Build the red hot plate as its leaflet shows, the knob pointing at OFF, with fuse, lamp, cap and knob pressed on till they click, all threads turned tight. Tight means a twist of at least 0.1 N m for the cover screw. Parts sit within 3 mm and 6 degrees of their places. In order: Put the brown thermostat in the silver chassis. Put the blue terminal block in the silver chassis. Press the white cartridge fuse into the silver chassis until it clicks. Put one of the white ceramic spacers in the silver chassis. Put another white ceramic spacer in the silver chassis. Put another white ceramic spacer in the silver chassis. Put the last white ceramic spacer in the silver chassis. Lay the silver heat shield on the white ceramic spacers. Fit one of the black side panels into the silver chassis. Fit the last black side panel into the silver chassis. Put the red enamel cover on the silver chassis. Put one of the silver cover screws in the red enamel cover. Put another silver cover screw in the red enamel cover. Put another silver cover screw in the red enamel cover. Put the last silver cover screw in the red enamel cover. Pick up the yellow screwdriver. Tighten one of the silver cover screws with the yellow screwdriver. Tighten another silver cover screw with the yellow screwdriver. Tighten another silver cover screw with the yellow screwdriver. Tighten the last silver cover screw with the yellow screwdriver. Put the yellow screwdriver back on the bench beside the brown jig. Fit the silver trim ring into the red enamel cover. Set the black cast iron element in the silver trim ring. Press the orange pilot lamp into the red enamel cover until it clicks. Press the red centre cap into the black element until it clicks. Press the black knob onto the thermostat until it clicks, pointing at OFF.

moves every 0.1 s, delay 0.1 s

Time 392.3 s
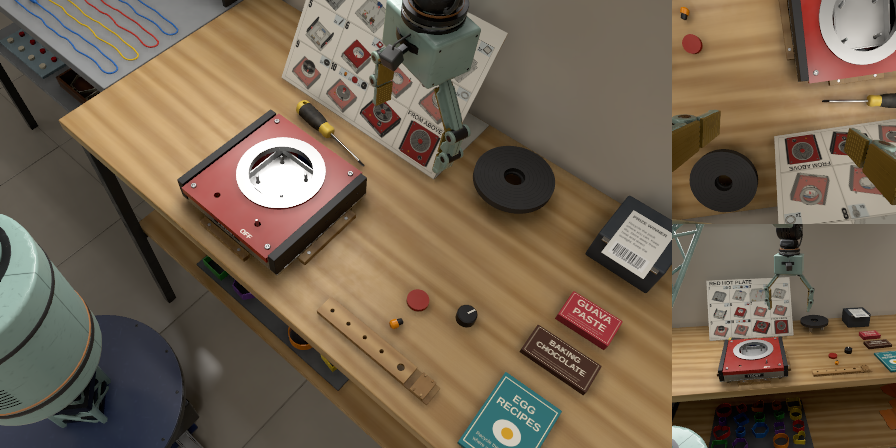C557 R538692426497600500446499584164e439546401

R567502500500484497500
R568503501500484497500
R565507500501484497500
R562513500501485497500
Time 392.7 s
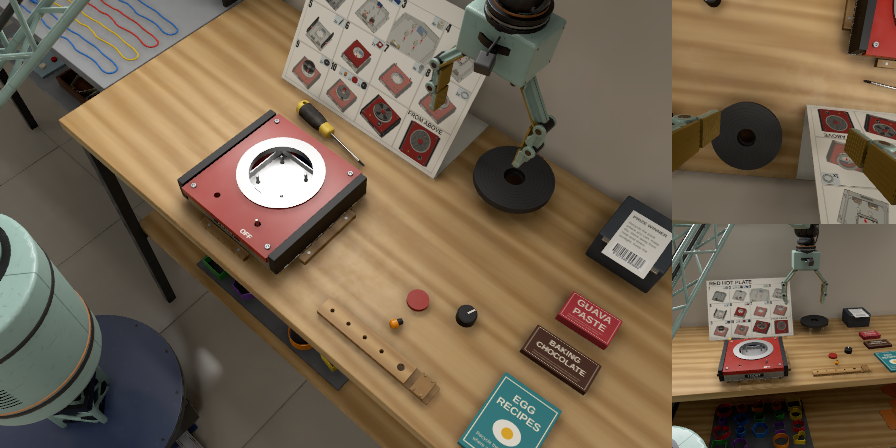C557 R562692426497600500429498570164e458563402

R549524500500489497500
R534534500500492497500
R519541500
R510543500501498496500
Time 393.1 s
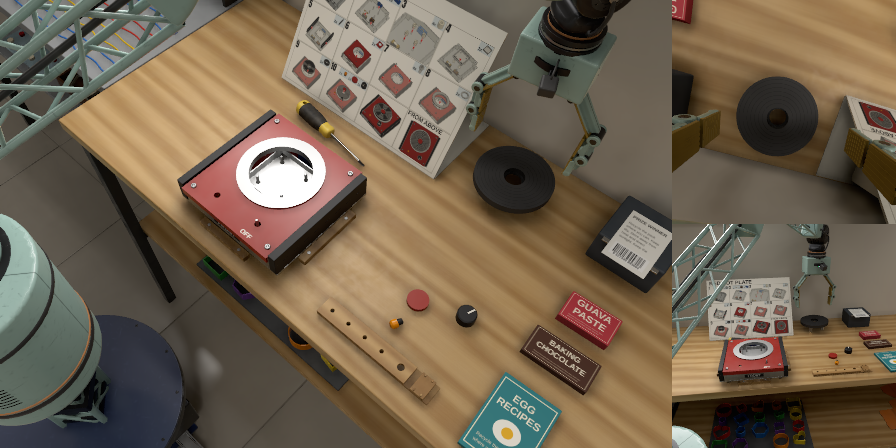C557 R584703425497600500417498555164e474585403

R503536501
R501526500
R500514500
R500505500
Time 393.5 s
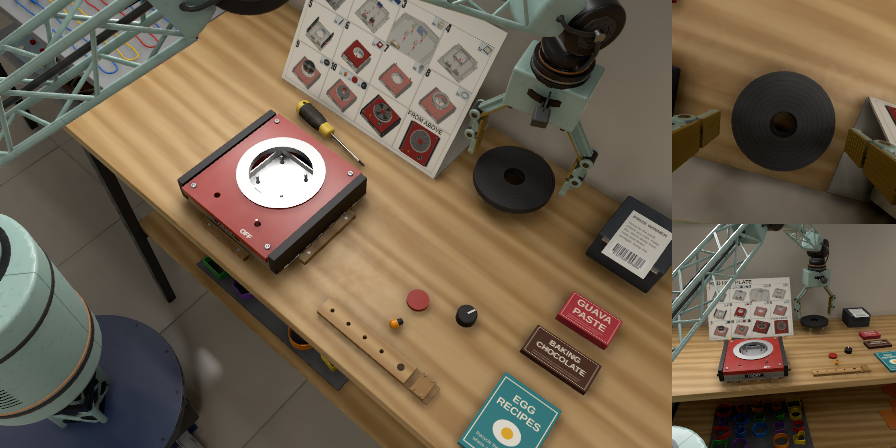C557 R586716426499600500416499554164e478590404

hold
hold
hold
hold
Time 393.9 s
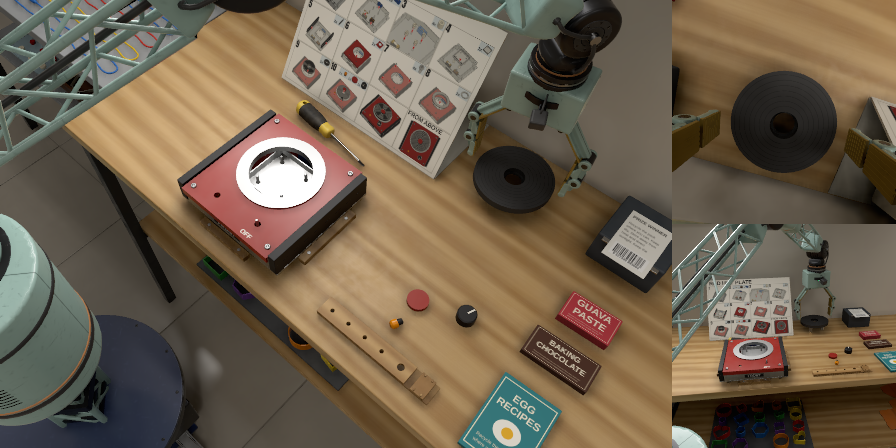C557 R586717426500600500416500555164e478590404

R500508499
R500516499
R500517499
R500511500
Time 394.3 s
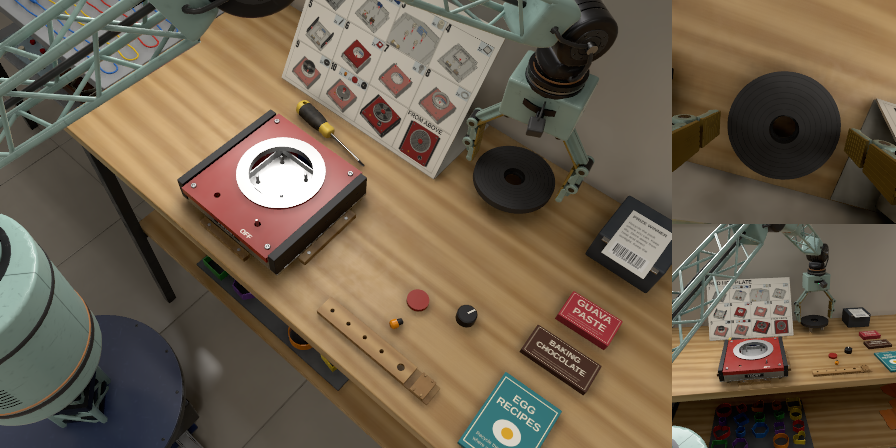C557 R586721425500600500416500555164e478591404

R500505500
hold
hold
hold
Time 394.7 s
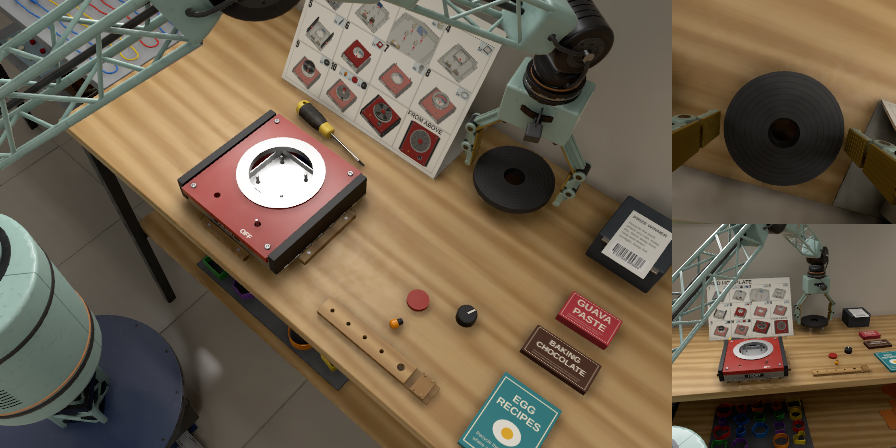C557 R586723425500600500416500555164e479592404

R500500500499500500467
hold
hold
hold
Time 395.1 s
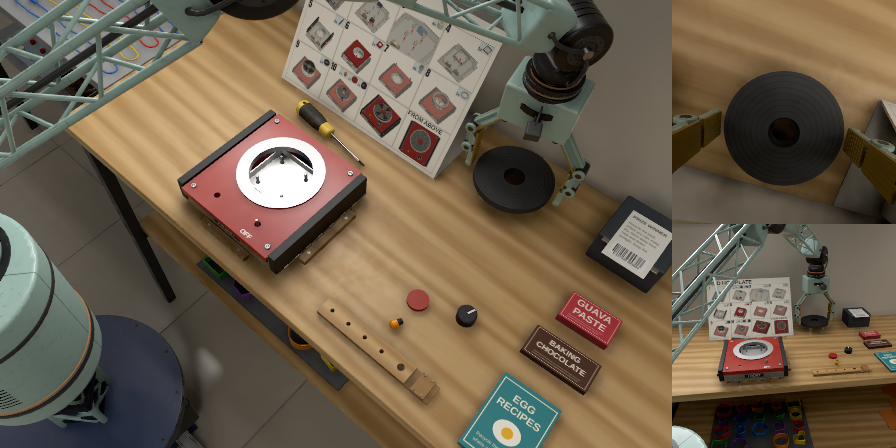C557 R586723425500600500416500555162e479592404

hold
hold
hold
hold
R500487500
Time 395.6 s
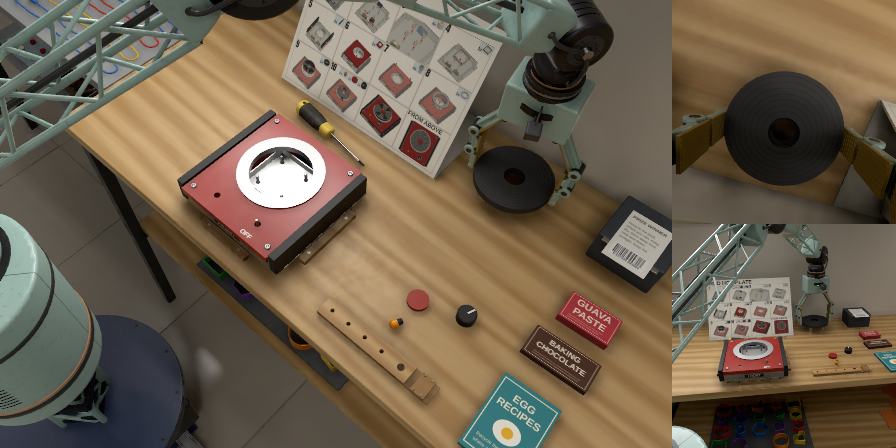C557 R586723425500600500416500555149e479592404

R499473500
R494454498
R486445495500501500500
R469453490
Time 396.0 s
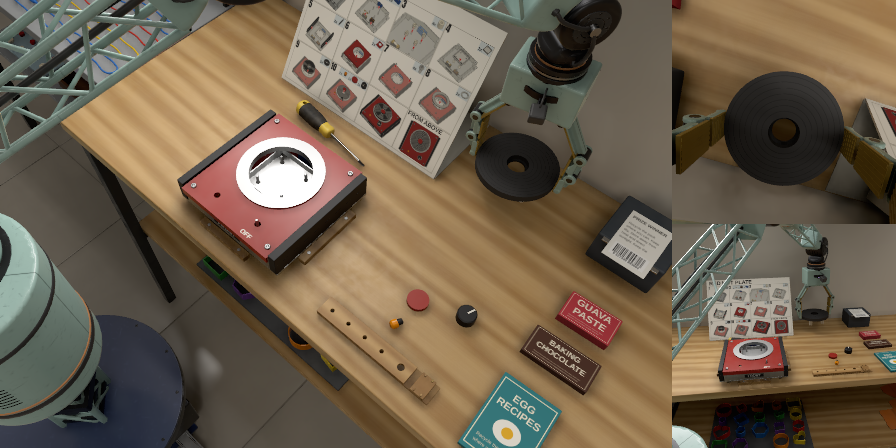C557 R585713425500600500416501555149e476587404

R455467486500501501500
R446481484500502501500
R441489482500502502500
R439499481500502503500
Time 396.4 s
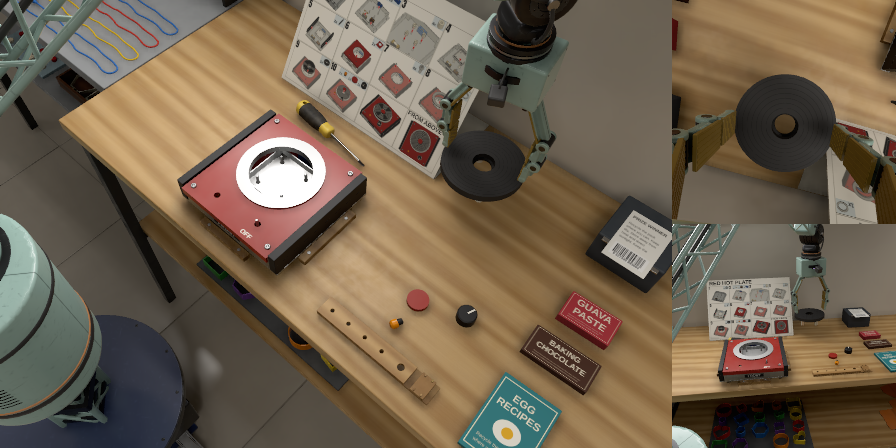C557 R567698420502600500417502556131e460565399

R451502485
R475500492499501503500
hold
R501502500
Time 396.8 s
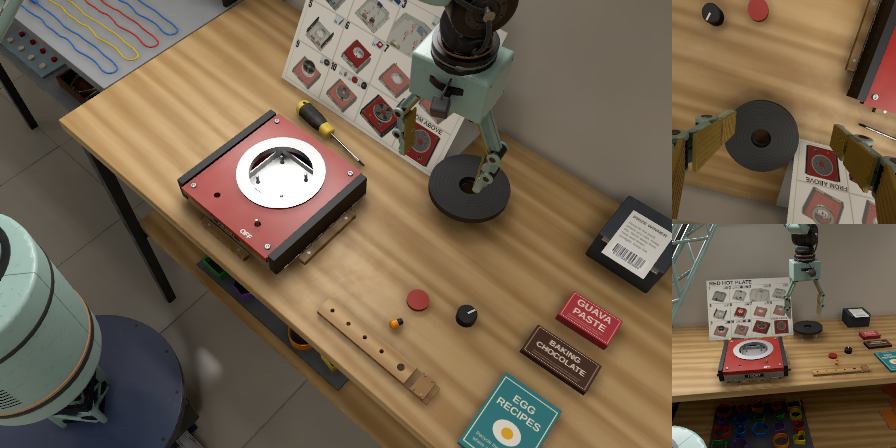C557 R547697414503600501419502558131e446551396

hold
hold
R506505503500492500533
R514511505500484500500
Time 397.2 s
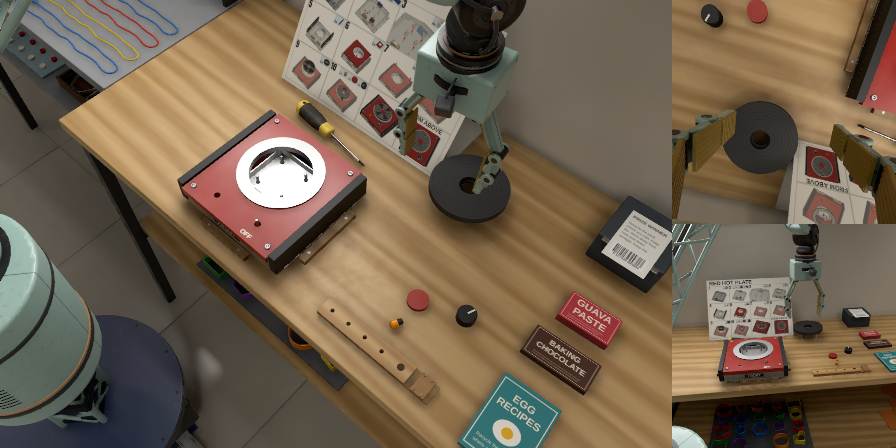C557 R548698414501600500418500557131e448552396

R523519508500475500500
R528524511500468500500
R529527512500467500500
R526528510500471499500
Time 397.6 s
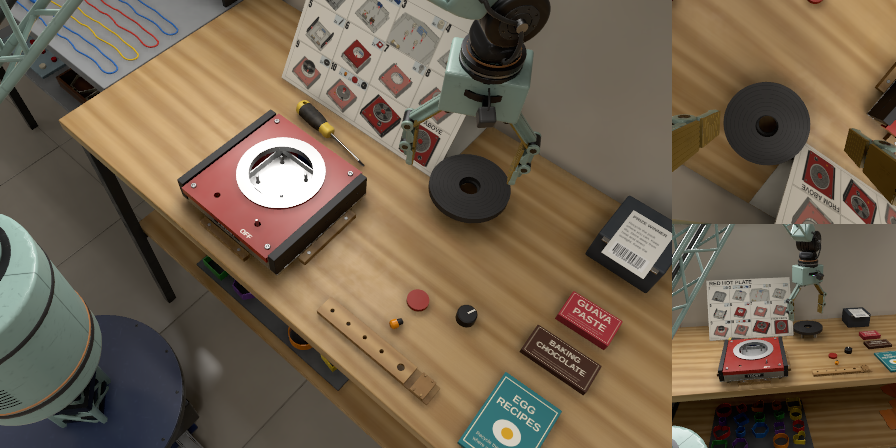C557 R558706418499600500402499519164e457561398

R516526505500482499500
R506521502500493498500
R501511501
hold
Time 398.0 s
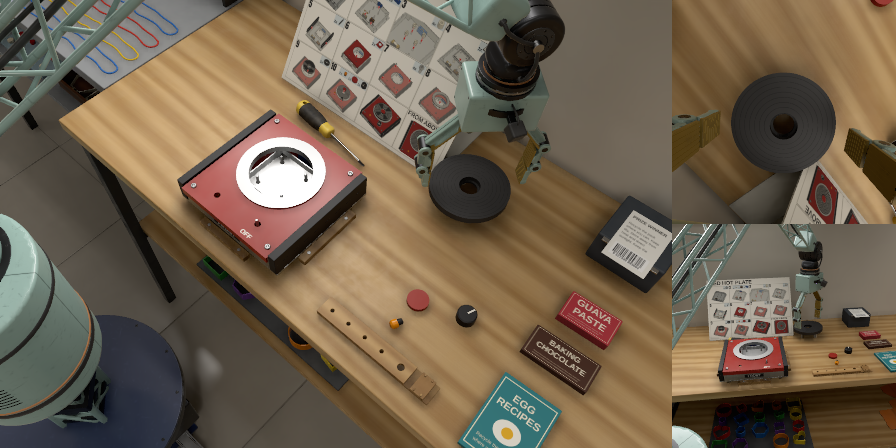C557 R564717420499600499400499496164e465572401

hold
hold
R500508500
R501515500501501500500
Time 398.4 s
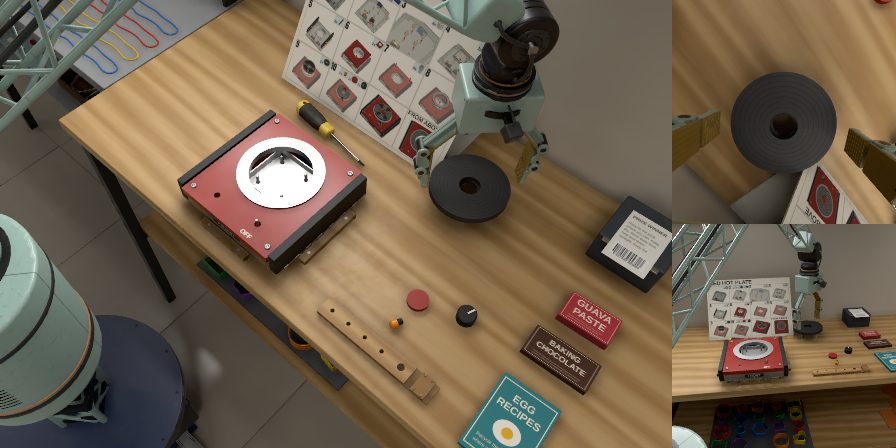C557 R564717420500600500400500496164e465571401

R501517500
R500512499
R500506500
hold
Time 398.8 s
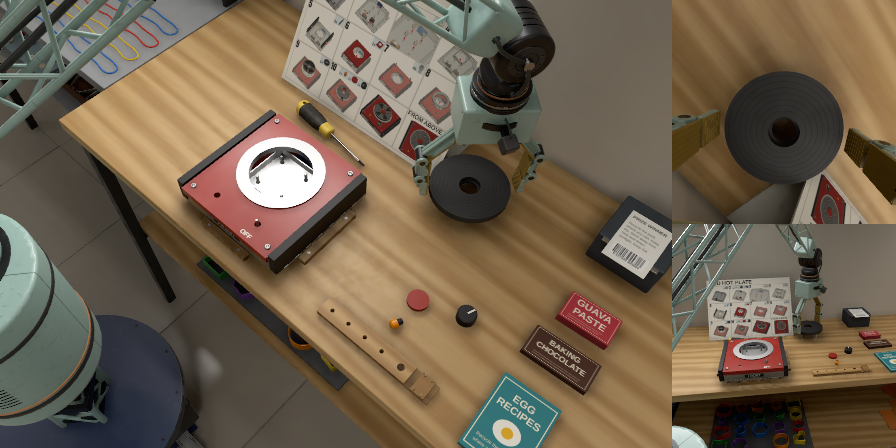C557 R564723420500600500400500497164e467574401

R500499500
hold
R500500500500500500467
hold
hold
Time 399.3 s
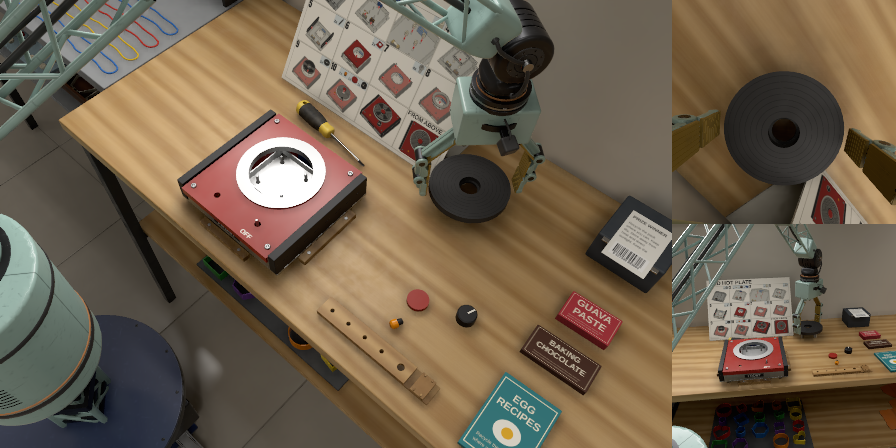C557 R564723420500600501400500497164e467574401

hold
hold
hold
hold
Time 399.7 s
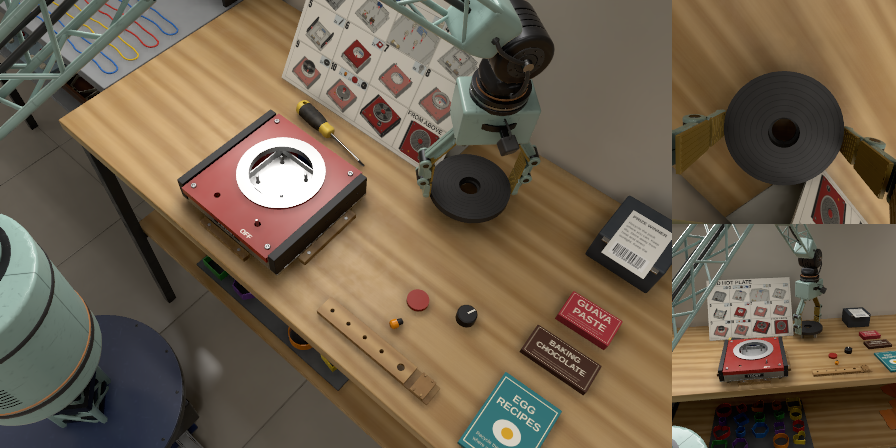C557 R564723420500600501400500497149e467574401

hold
R500487500
R500473500
R500454500
R499442500
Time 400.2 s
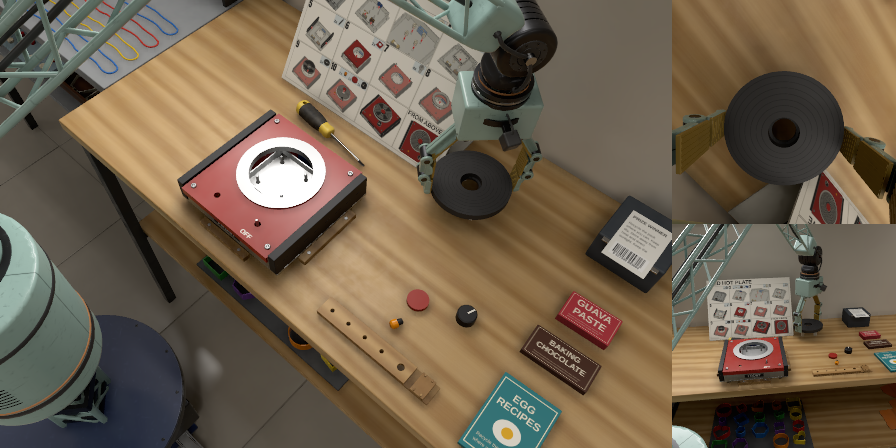C557 R564718420500600501400500497149e465572401

R493437500
R484441501
R465460502
R447478503
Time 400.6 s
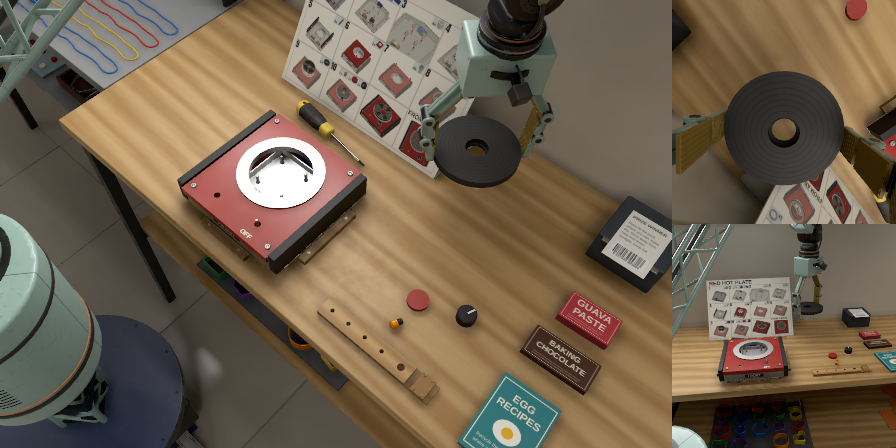C557 R562696420501600501400501497149e455560399

R438488504
R436490503
R437490503
R437491503
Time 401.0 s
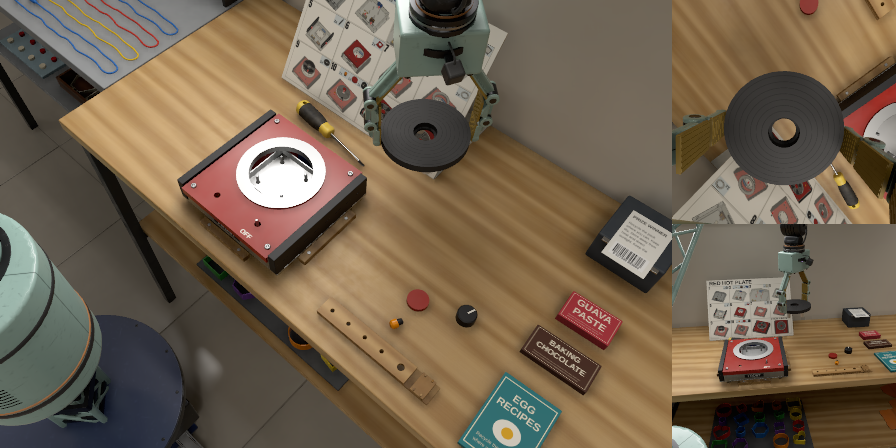C557 R536688422503600501400503497149e435542399

R437491504
R438491503
R437491503
R438493503
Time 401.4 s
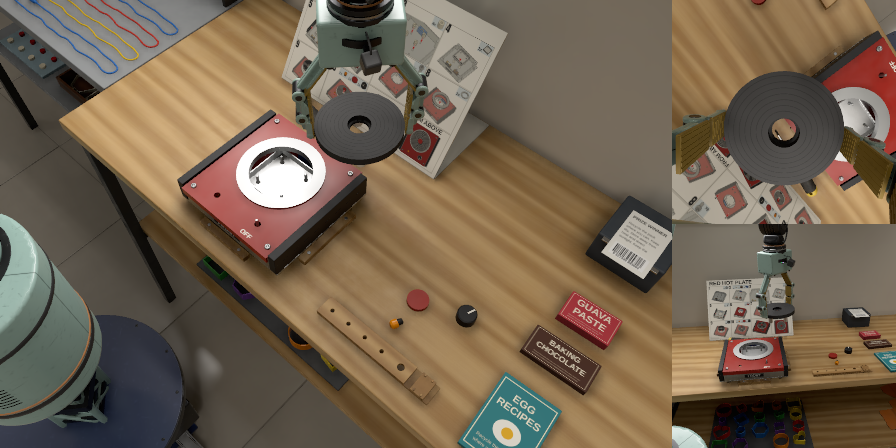C557 R508685424503600501400503497149e415530398

R442501503
R448511503500499503500
R463523502
R477532502
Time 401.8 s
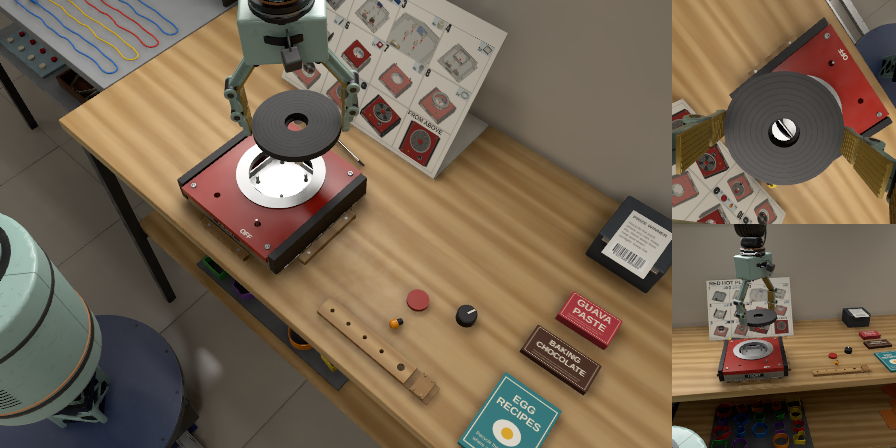C557 R483686426503600501400503497149e398522397

R490538501
R496537500
R500530500
R499521499
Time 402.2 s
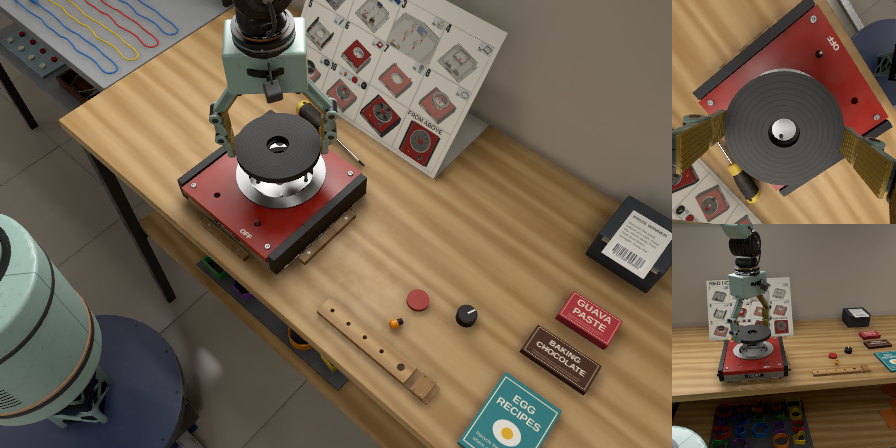C557 R477703426500600501400500496149e407526400

R500510499
hold
hold
hold
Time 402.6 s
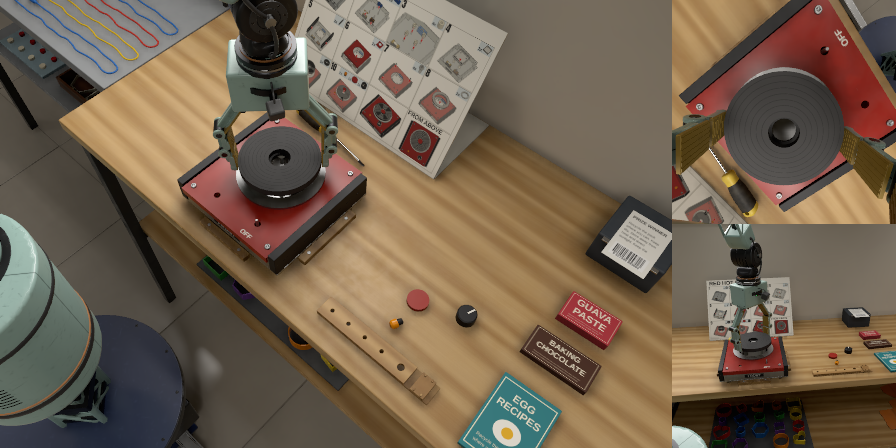C557 R477709426500600501400500496149e412529402

R499501501
R499505501500501500500
R499509500
R499510500
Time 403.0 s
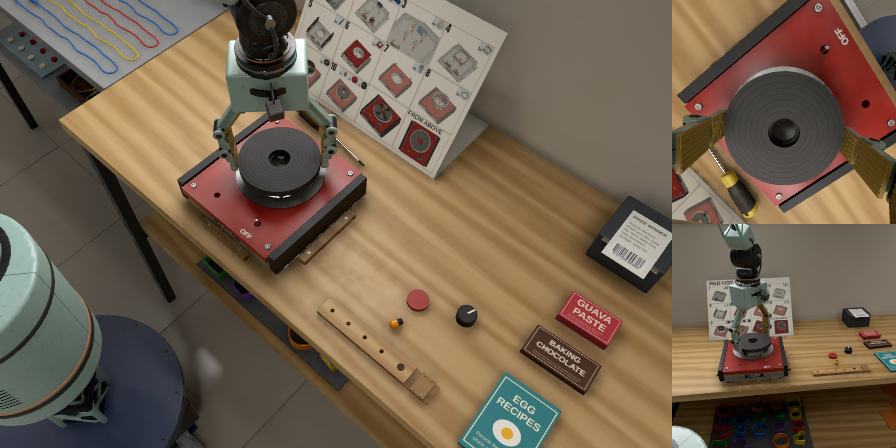C557 R477710426500600501400500496149e412530403

R500509500
R500506500
R500502500
hold
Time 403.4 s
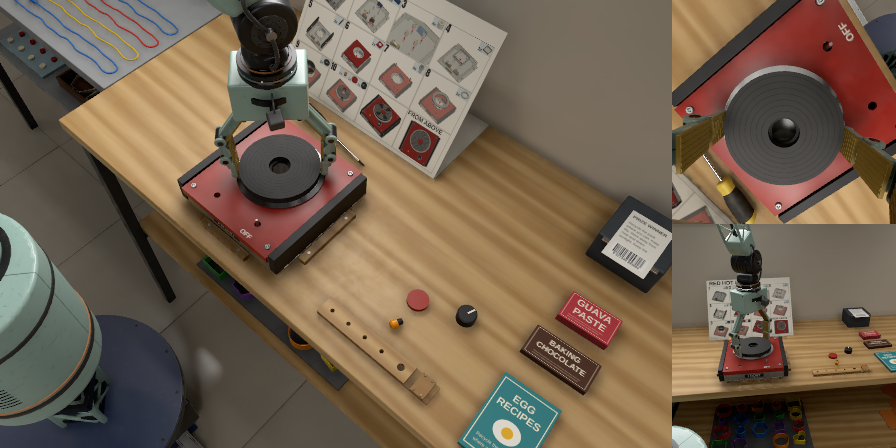C557 R476715426500600501400500497149e416532404

hold
R500501500500500500511
hold
hold
hold
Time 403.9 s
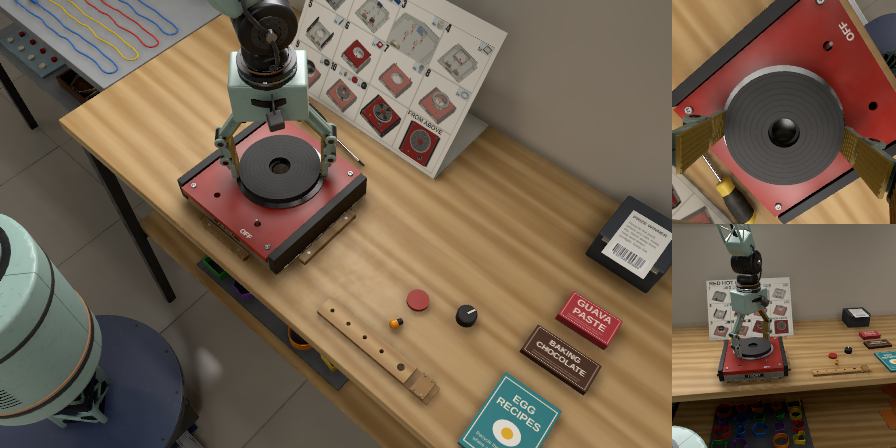C557 R476716426500600501400500497152e416532404

hold
hold
R500494500
R500485500
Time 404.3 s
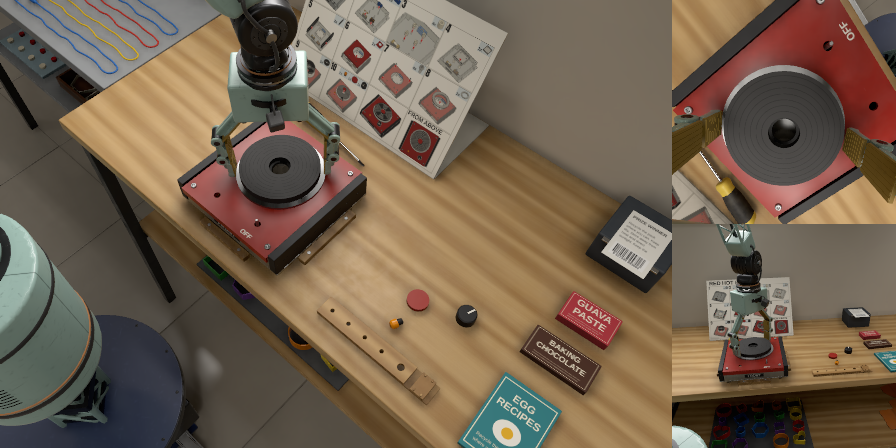C557 R476716426500600501400500497160e416532404

R500483500
R500491500
hold
hold
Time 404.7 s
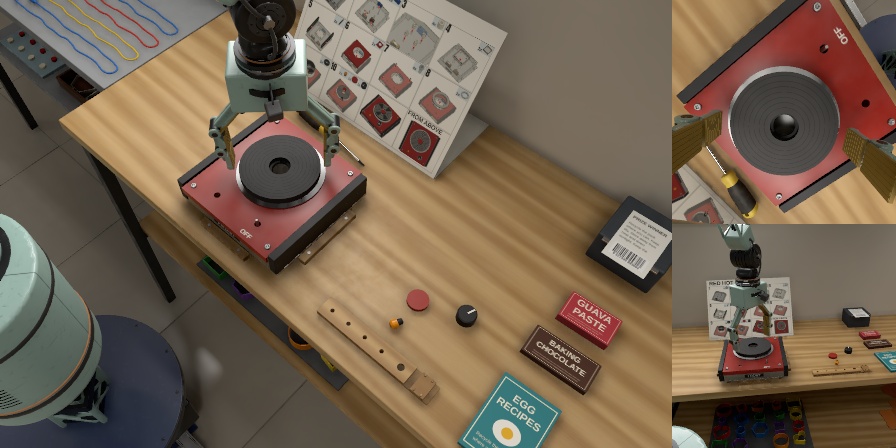C557 R476710426500600501400500497160e412529402

hold
R502488497500501500460
R506477491500504500460
R517479475500512500460
